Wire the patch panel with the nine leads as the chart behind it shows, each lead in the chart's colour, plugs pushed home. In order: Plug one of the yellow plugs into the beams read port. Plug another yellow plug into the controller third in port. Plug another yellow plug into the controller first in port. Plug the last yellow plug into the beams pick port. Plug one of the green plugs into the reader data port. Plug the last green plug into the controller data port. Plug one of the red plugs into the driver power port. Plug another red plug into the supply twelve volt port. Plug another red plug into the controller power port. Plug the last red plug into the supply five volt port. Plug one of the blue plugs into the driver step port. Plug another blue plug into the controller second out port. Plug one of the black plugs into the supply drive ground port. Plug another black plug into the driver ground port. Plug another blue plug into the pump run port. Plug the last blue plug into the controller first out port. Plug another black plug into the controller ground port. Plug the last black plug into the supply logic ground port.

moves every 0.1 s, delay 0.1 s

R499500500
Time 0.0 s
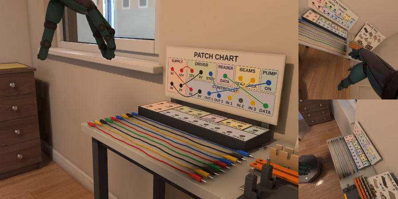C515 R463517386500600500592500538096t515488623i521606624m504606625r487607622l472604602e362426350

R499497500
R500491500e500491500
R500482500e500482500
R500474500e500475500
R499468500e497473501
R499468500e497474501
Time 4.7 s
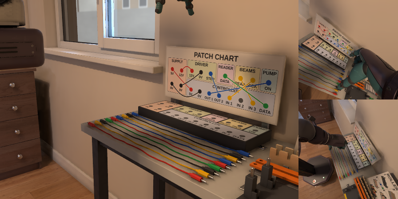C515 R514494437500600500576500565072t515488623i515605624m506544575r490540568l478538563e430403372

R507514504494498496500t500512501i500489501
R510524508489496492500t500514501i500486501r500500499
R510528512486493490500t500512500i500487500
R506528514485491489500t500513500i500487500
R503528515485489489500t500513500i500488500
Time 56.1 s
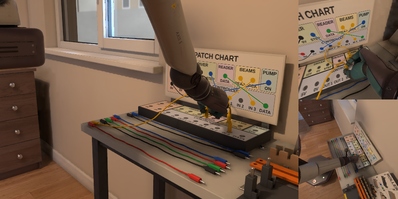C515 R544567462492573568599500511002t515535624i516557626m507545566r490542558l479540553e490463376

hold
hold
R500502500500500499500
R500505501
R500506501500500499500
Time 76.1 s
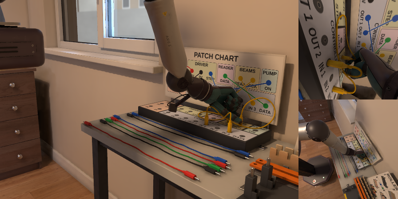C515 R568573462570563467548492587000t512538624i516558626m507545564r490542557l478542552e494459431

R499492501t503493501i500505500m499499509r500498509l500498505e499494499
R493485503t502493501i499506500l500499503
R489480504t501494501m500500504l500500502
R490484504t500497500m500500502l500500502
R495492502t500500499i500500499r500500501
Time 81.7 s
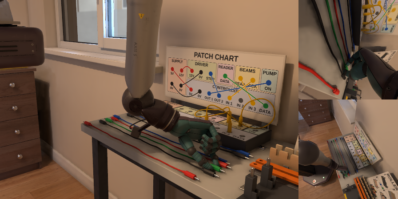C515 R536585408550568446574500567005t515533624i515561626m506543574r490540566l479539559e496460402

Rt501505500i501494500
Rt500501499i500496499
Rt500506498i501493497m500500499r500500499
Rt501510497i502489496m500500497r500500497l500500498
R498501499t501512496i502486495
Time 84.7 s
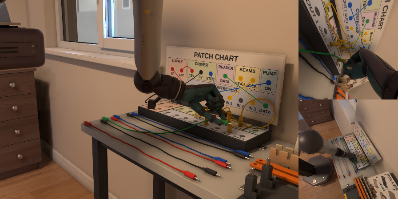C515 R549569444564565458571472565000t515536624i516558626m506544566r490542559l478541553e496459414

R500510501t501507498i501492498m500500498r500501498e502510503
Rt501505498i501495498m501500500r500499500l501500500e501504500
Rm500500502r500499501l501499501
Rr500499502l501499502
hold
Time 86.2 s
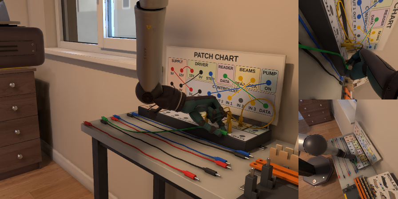C515 R550576444563565457572472563001t514536624i516559626m507543569r490541562l478540556e498466415

R499497499500500501500t502504499i501494498m500500501
R497484502502501503500t502508498i502490497l501500500
R495469505505502507500t502512496i502487495m500500497r500500497l500501498
R495457508509503510500t500509497i501491497
R495453509512505513500t500506498i500495498m500500497l500500498e483446480
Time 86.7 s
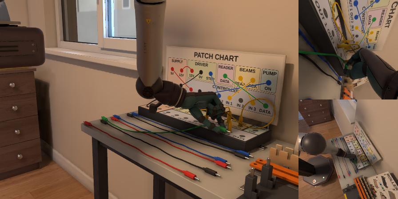C515 R549570445558570459575474561000t516536624i516557625m507544569r490541561l479540555e495455413

R496455512514507514500i501495499m500501498r500501498l500500498
R497459514515509514500
R498465517515511513500i501494498l500501500
R499470518514513512500
R500475518514514510500r500500501
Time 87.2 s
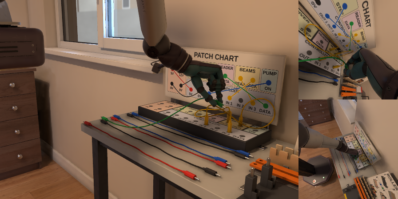C515 R547554451540586469585478548001t515536624i516558626m507545566r490542559l478540553e489439408

R501478519514516508500e492487502
R501483519513517507500
R501486518513518506500
R501489518512518504500
R501491517512519502500
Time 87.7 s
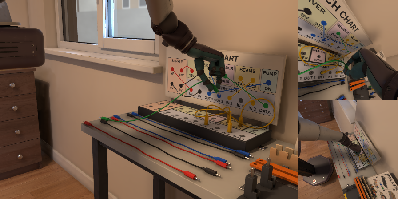C515 R547545461520596482597483518001t515536624i516558625m507545566r490542560l478541554e485433410

R501494517512519501500
R501496516512519500500
R501498515512519499500
R501500514511519498500
R501501513511520497500e508514510
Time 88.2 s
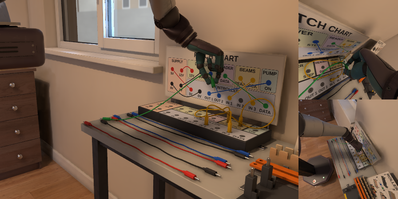C515 R547544468516599494598483489001t515536624i516558625m507545566r490542560l478541554e486435414

R501503513511519496500
R501504510512519495500
R501505510512519495500
R501506509512519494500
R501507509512518494500
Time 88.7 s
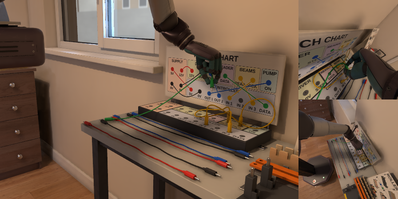C515 R548545474522597506589483458001t515535624i516558625m507545566r490542560l478541554e489441418

R501508507512518493500
R501509506512518493500
R502510505512517492500
R501511505512517492500
R502512504512517491500
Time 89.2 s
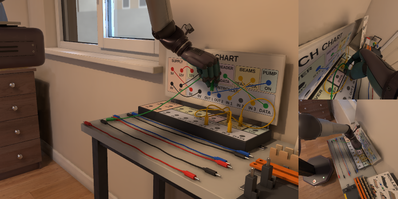C515 R550549478536592517570486430001t515535624i516558625m507545566r490542560l478541554e492449424

R501514503513517491500
R501516502513516491500
R501518501513515490500
R501523500513515490500e506530508
R502527499513514490500
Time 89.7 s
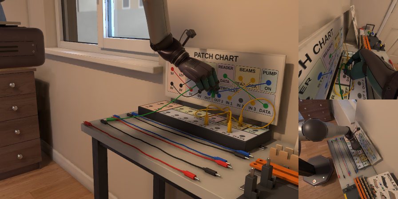C515 R551555480551583523550492414001t515535624i516558625m507545566r490542560l478541554e494456428

R501529498510511492500
R501526498506507494500
R500517499503503497500
hold
hold
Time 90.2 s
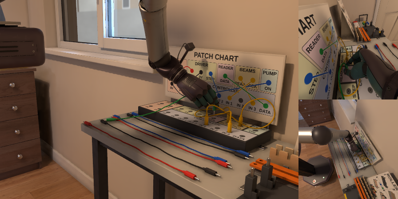C515 R552566480564573524536500407001t515535624i516558625m507545566r490542560l478541554e495469432

hold
R499500499
R499503499499500500500
R499506500498500500500
R499506500
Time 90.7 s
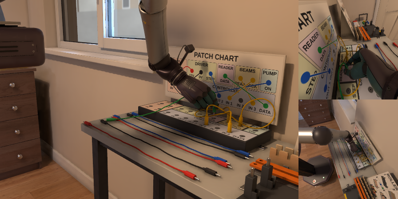C515 R552568480564573524536499407001t515535624i516558625m507545566r490542560l478541554e495470432

R499504500
R499503499
R499503499
hold
hold
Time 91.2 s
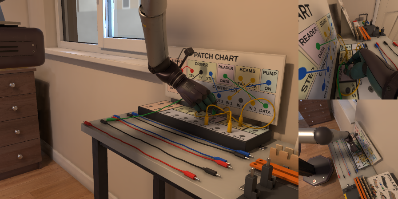C515 R552570480564574523536498407001t515536624i516558625m507545566r490542560l478541554e495471433

hold
R499500500
R499501501t501510497i501491497m500499501
R499504501t502516495i502486495m500500499r499500499l501500499
R499508501t502517494i502484495m500500498r499501498l500500498
R498510501t502518493i503482493m500500497r500501497
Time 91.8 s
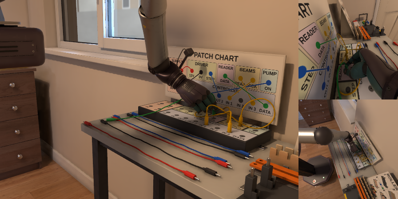C515 R552570480564573523536498407000t516536624i516558625m507544567r490542559l478541554e495472434

R497512501t502521491i504479491m500500498l500501498
R497511501t503524490i505476489
R497510501t502527488i505473487m500501499
R498509501t502530486i506470485
Rt503533483i507467482r499500499
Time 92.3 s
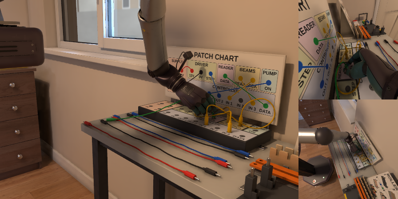C515 R552573480564573523536498407000t517537624i516558625m507545564r490543557l478542551e495475435

Rt503533483
Rm500500499
hold
Rt502525489i505474488
R499502499t500509497i501491497m500500501
R500499497t500499500i500501500
R499496497t500497500i500503500
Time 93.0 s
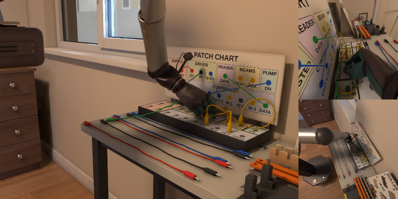C515 R552573480564573523536498407000t517537624i516559626m507545563r489543556l478542551e495474435

R497492497t500496500i500504500
R494485496
R489477495t500499500i500500499
R482468493501497499500i500499500m500498503r500500503l501498502
R476460493501494498500t499499500m500499503r500499504l500499503e498463482
